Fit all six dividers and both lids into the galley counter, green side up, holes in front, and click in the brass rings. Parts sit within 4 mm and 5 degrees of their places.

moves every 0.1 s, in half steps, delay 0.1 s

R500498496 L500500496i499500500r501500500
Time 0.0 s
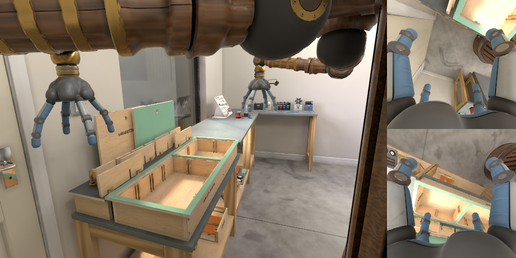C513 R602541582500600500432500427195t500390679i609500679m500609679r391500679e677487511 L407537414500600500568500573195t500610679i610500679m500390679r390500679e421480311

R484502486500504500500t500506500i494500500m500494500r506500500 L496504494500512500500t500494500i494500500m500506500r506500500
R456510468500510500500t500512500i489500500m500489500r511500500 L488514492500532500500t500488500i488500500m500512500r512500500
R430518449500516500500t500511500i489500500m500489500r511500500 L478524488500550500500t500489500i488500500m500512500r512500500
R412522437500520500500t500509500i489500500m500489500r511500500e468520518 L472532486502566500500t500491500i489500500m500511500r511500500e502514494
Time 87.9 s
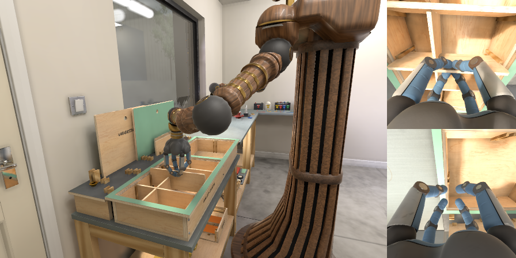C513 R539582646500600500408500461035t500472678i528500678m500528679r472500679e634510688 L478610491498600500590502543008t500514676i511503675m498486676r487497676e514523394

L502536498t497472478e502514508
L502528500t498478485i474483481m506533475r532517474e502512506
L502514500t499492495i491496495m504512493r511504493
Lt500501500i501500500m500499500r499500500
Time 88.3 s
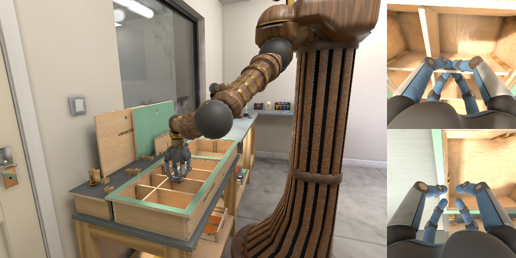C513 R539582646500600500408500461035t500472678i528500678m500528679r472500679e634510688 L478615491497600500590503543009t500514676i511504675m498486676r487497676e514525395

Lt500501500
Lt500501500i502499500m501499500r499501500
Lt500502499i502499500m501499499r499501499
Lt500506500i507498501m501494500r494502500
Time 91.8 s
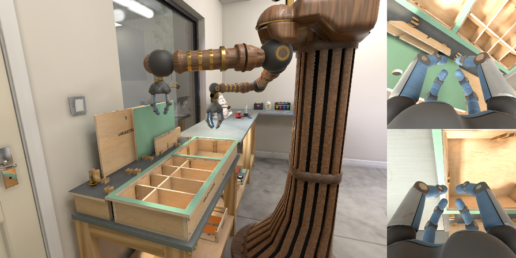C513 R539582646500600500408500461035t500472678i528500678m500528679r472500679e635510688 L450539572500600500579500439036t500528679i528500679m500472678r473500679e471478469

L467442596500538502500e517462618
L467444594502538502500e523462622
L467448590502536502500e533464618
L469454584502534502500
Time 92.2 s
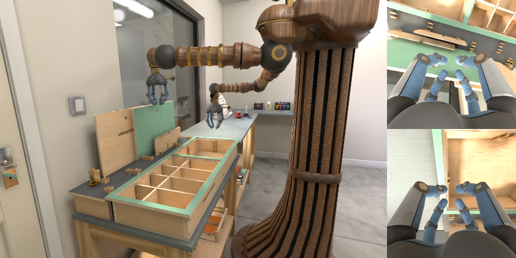C513 R539582646500600500408500461035t500472678i528500678m500528679r472500679e635510688 L441525596501600500555499416036t500528679i528500679m500472678r473500679e476468501

L478484562500526502500
L488520536500516504500
L492528512
L494514496
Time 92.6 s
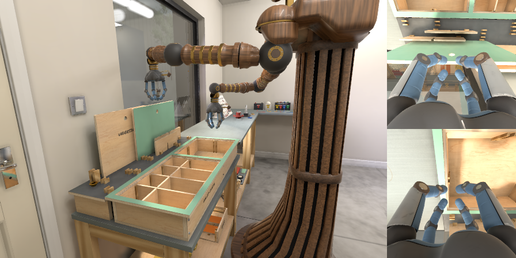C513 R539582646500600500408500461035t500472678i528500678m500528679r472500679e634510688 L437524609501600499540499408036t500528679i528500679m500472678r473500679e481467515

L500502492502500502500
hold
hold
hold
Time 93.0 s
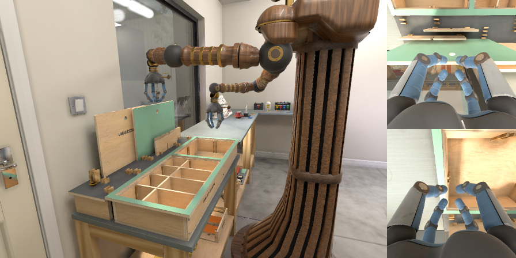C513 R539582646500600500408500461035t500472678i528500678m500528679r472500679e635510688 L437525609500600500539500408036t500528679i528500679m500472678r473500679e481468514

hold
hold
hold
L502498496
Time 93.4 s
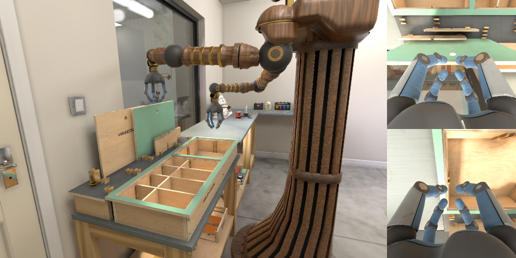C513 R539582646500600500408500461035t500472678i528500678m500528679r472500679e635510688 L437525609500600500540500408036t500528679i528500679m500472678r473500679e481468514

hold
L502498496
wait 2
L502512494
L500526494
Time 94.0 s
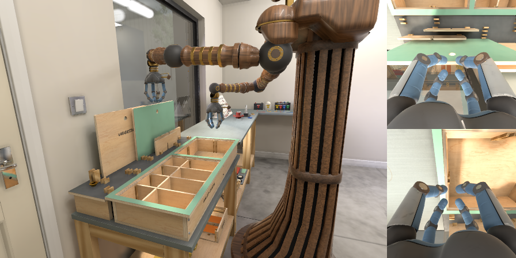C513 R539582646500600500408500461035t500472678i528500678m500528679r472500679e635510688 L437526609500600500540500408036t500528679i528500679m500472678r473500679e481468514

L500530494
L500528496
L502526496
L502524496
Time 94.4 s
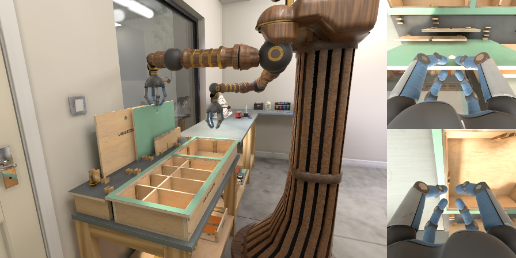C513 R539582646500600500408500461035t500472678i528500678m500528679r472500679e635510688 L436533608500600500540500408036t500528679i528500679m500472678r473500679e480472513

L502514496
hold
hold
Lt500498500i497500500m500502500r503500500
Lt500492500i495500500m500508500r505500500
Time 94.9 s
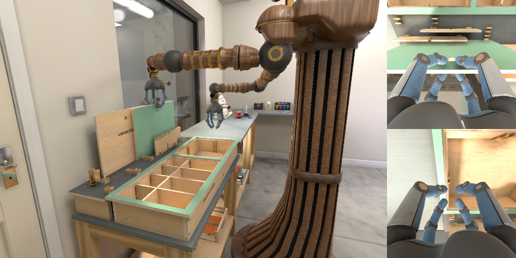C513 R539582646500600500408500461035t500472678i528500678m500528679r472500679e635510688 L436535608500600500540500408036t500528679i528500679m500472678r473500679e480474513

Lt500491500i495500500m500510500
Lt500495500i494500500m500505500r505500500
Lt500497500i494500500r505500500
Lt500495497i493500496m500508496r507500496
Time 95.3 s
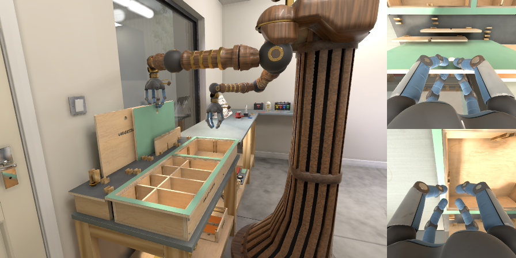C513 R539582646500600500408500461035t500472678i528500678m500528679r472500679e635510688 L436535608500600500540500408022t500520679i521500679m500479679r479500679e480474513

Lt500485491i480500487m500523487r521500487
Lt500477485i469500477m501535476r532501477
Lt500476484i469498478m503534475r532503477
Li475494482m506531477r529506479
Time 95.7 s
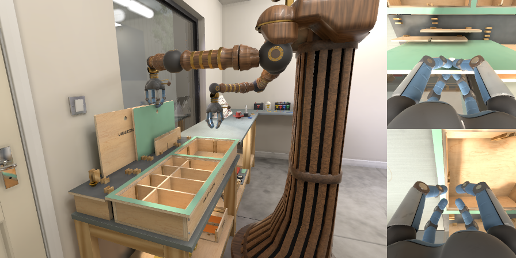C513 R539582646500600500408500461035t500472678i528500678m500528679r472500679e635510688 L436536608500600500540500408012t500516677i512505673m496485676r485496675e480474513

Lt500477484i477492484r529507479
hold
Li478491485m507532477r529508479
hold
Lt499477484i478490485m508532476r529510479
L504474498
L504440498t499477484i478488485r529511479e510466514
Re492494502 L502406496e512446520
